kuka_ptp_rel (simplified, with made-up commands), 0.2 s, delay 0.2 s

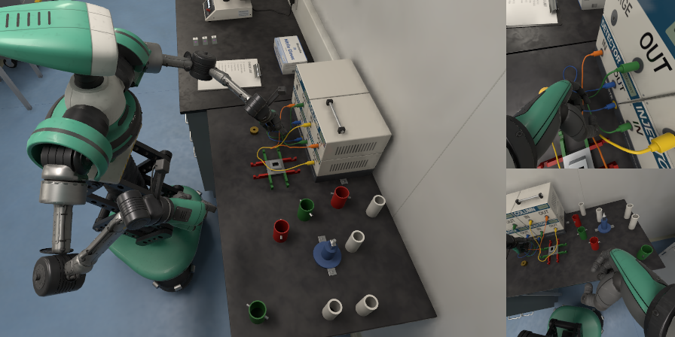R joints 9 60 31 128 92 -93 60, 391 -272 269, -11 67 -73, 94 -16 -30, 14, tips 17 27 106, 17 67 108, 7 44 74, -10 40 66, -21 40 59. L joints 68 30 -64 89 33 -100 169, 624 164 77, 63 -21 -74, 22 -87 44, 14, tips 17 -27 107, 17 -67 108, 6 -44 75, -10 -41 66, -21 -39 60. Torso joints 229. Base. Camera 585 -685 1016, -6 58 -82, 100 9 -1

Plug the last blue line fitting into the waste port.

R: GRIP(13.6)
L: PTP_REL {A1 -0.28, A2 2.86, A3 1.51, A4 4.80, A5 1.21, A6 -2.50, A7 0.12}
L: GRIP(14.4)
